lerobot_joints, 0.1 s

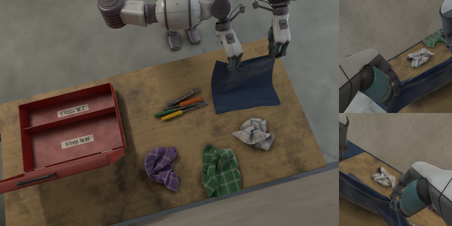R joints 131 39 -86 112 -133 79 -102, 824 -53 984, 26 3 -97, 97 -4 25, 0, tips 23 50 152, 31 69 155, 6 62 151. L joints 112 46 -62 113 45 -79 57, 829 139 985, 26 -7 -96, -96 5 -26, 0, tips 22 -54 150, 30 -71 154, 5 -64 152. Torso joints 282. Base. Camera 1274 -449 2020, -29 5 -96, 30 95 -4
{"right_j1.pos": 131.2, "right_j2.pos": 39.2, "right_j3.pos": -86.4, "right_j4.pos": 111.5, "right_j5.pos": -133.4, "right_j6.pos": 79.5, "right_j7.pos": -101.7, "right_grip.pos": 0, "right_thumb_x.pos": 23.3, "right_thumb_y.pos": 50.3, "right_thumb_z.pos": 151.7, "right_index_x.pos": 30.8, "right_index_y.pos": 68.7, "right_index_z.pos": 154.6, "right_middle_x.pos": 6.0, "right_middle_y.pos": 61.6, "right_middle_z.pos": 151.1, "left_j1.pos": 111.9, "left_j2.pos": 46.5, "left_j3.pos": -62.0, "left_j4.pos": 112.7, "left_j5.pos": 45.0, "left_j6.pos": -78.9, "left_j7.pos": 57.3, "left_grip.pos": 0, "left_thumb_x.pos": 21.9, "left_thumb_y.pos": -54.1, "left_thumb_z.pos": 150.3, "left_index_x.pos": 30.0, "left_index_y.pos": -70.6, "left_index_z.pos": 154.5, "left_middle_x.pos": 5.3, "left_middle_y.pos": -64.4, "left_middle_z.pos": 152.1, "t1.pos": 282.2, "forward.pos": 0.0, "left.pos": 0.0, "turn_left.pos": 0.0}

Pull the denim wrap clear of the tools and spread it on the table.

{"right_j1.pos": 130.2, "right_j2.pos": 39.8, "right_j3.pos": -86.6, "right_j4.pos": 115.2, "right_j5.pos": -134.1, "right_j6.pos": 81.4, "right_j7.pos": -99.0, "right_grip.pos": 0, "right_thumb_x.pos": 25.2, "right_thumb_y.pos": 76.6, "right_thumb_z.pos": 140.1, "right_index_x.pos": 29.0, "right_index_y.pos": 47.8, "right_index_z.pos": 145.4, "right_middle_x.pos": 6.6, "right_middle_y.pos": 59.0, "right_middle_z.pos": 149.3, "left_j1.pos": 110.2, "left_j2.pos": 48.4, "left_j3.pos": -61.8, "left_j4.pos": 116.5, "left_j5.pos": 45.0, "left_j6.pos": -80.1, "left_j7.pos": 58.8, "left_grip.pos": 0, "left_thumb_x.pos": 25.2, "left_thumb_y.pos": -76.0, "left_thumb_z.pos": 140.3, "left_index_x.pos": 29.5, "left_index_y.pos": -51.1, "left_index_z.pos": 146.1, "left_middle_x.pos": 6.0, "left_middle_y.pos": -59.2, "left_middle_z.pos": 149.5, "t1.pos": 282.1, "forward.pos": 0.0, "left.pos": -0.2, "turn_left.pos": 0.0}
